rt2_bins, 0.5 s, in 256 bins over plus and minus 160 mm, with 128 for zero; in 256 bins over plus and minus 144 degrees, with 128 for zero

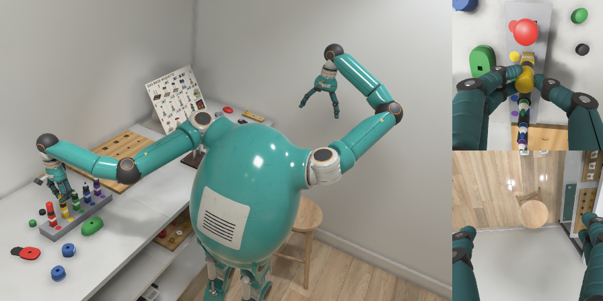R 362 -91 1233, 0 0 -100, 0 100 0, 126, tips 0 -75 146, 12 74 147, -12 74 147. L -393 593 916, 1 -5 -100, -2 100 -5, 11, tips 0 14 144, 12 -14 145, -12 -15 146. Base. Camera -1047 -434 1896, 74 39 -55, 52 -85 9

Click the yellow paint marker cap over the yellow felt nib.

0 128 128 128 128 128 128 0 128 128 128 128 128 128 128 128 128 128 128 139 128 128 128 255 128 132 131 128 125 130 128 125 130 128 128 128
